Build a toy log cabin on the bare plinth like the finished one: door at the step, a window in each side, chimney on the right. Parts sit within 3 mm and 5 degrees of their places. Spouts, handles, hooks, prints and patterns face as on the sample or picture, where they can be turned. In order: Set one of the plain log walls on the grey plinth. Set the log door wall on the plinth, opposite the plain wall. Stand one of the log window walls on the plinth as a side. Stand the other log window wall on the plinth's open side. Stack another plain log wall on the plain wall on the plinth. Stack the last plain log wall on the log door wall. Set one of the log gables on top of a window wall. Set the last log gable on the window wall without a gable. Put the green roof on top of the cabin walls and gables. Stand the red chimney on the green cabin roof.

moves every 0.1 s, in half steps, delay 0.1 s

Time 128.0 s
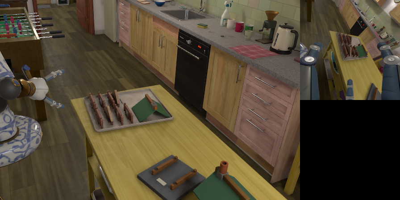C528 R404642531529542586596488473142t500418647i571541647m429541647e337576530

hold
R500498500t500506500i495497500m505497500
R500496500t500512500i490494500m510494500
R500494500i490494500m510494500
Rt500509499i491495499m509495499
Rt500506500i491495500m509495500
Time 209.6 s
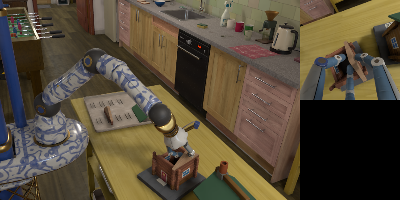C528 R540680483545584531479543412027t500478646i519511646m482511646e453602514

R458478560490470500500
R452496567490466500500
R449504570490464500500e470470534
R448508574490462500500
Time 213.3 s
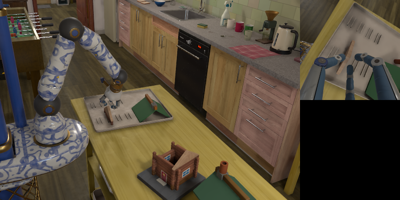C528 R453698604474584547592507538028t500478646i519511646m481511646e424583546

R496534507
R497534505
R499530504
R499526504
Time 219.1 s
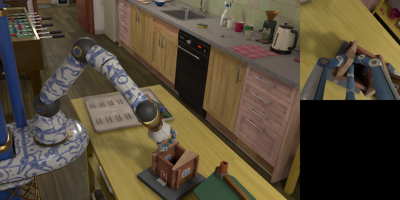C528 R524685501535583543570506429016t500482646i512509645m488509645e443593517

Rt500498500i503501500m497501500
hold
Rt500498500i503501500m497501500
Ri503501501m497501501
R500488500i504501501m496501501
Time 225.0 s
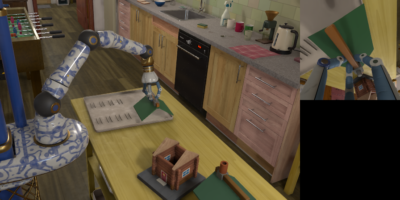C528 R511690607517596477576472442017t500485645i517510647m487505645e434603581

R518454402500492502500
R518454402498492500500
R518452402498492500500
R518454404500492500500
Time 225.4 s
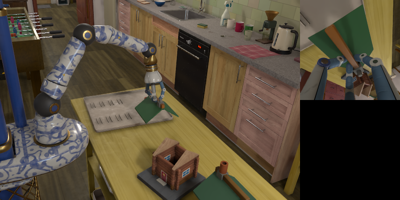C528 R515679585518596479580473447017t500485645i517510647m487506644e432593568

R518456402500492500500
R518456402498492500500
R518456402498492500500
R518456402500492500500t500502499i491494495m505503499
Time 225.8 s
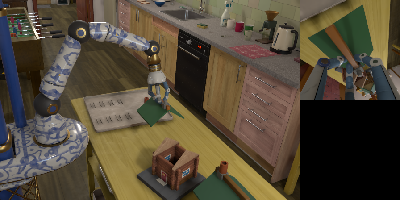C528 R519670564520596480583473452017t500485645i517510647m487506644e430588557

R518456402500492500500
R519458400500492500500
R519460400500492500500
R519466400498492500500
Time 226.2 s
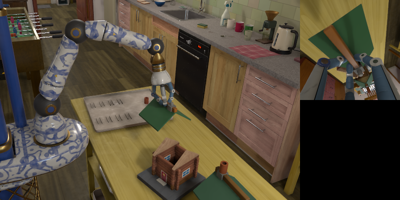C528 R523660542521596481586473458017t500485645i518510647m487506644e429585548

R519468398498492500500
R519472398500492500500
R520478394500492500500
R522490394498492500500
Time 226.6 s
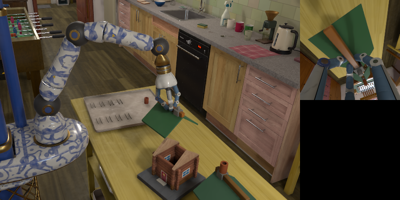C528 R527653519522596483589473463017t500485645i518509647m488506644e433586541

R522504396498492500500i490495496m504499499
R517530409500492498500
R513554427500494498500
R508558457t500503499i491495496m504500498
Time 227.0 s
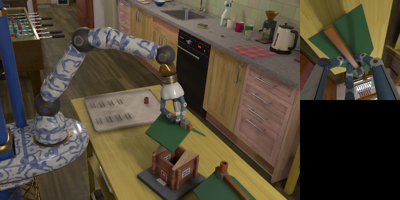C528 R532655497523596484591473469017t500485645i518510647m487506645e440589533

R504550482498498500500
R500528498
hold
R498500502m504501499
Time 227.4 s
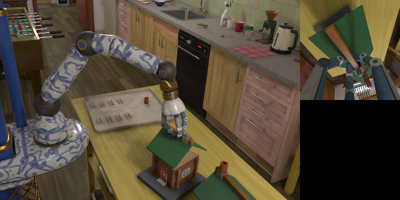C528 R533666491523596484592473471017t500485645i517510647m487505644e443591531

hold
R500498500
hold
R502502500502496502500
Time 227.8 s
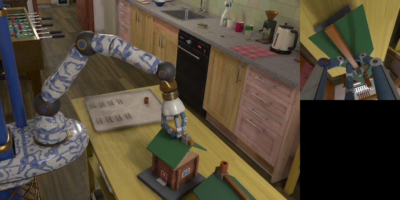C528 R533666491523596484592473471017t500485645i517510647m487505644e443591531

R504506499503492505500
R504510499503494505500i491494495m505502498
R502512500501496504500
R500512500
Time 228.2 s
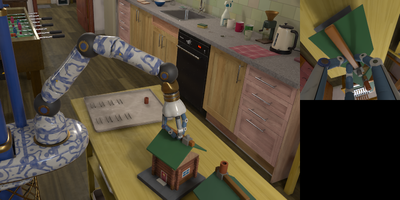C528 R533667491521597486594476474017t500485645i517510647m487506644e445593530

R500514500
R500514500
R500514500
R498512500
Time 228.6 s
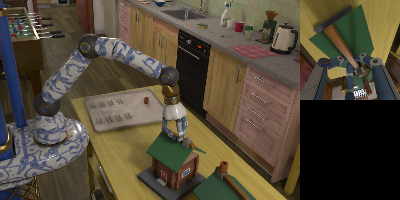C528 R533670491520597487594477475017t500485645i518509647m488506644e446594530

R498512500
R500512500
R500512500
R500508500
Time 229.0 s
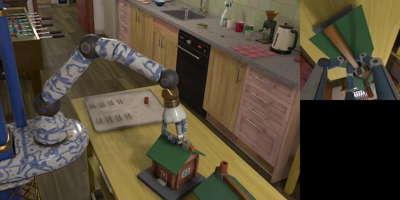C528 R533674491520597486594477475017t500485645i518509647m488506644e447594530

hold
hold
hold
R500498500500502500500
R498500502500504502500t500502499i493496497m503502499
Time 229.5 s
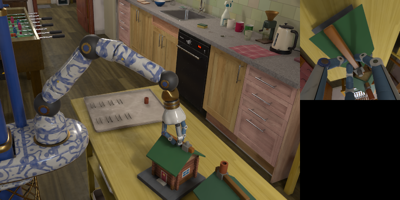C528 R533675491520597487594477475017t500485645i518509647m488506644e447594529

Rt500501500i498498499m501501500
R500498500t500499500i501500500m499500500
Rt500498500i501501500m499501500
Rt500498500i501501500m498501500
